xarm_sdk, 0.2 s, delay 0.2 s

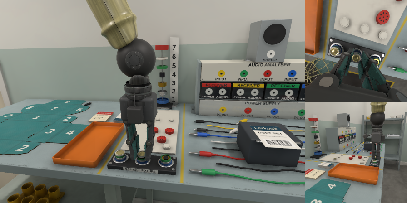R 408 -536 51, -1 -1 -100, -45 -89 1, 24. Base. Camera 5 -450 316, 91 -27 -31, -29 -96 -3
arm.set_servo_cartesian([407.7, -535.7, 51.3, 179.5, 0.2, -26.9])
arm.set_gripper_position(184)
base.move(0.0, 0.0, 0.0)

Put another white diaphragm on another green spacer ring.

arm.set_servo_cartesian([407.8, -536.1, 48.9, 179.5, 0.2, -26.9])
arm.set_gripper_position(178)
base.move(0.2, 0.0, 0.0)
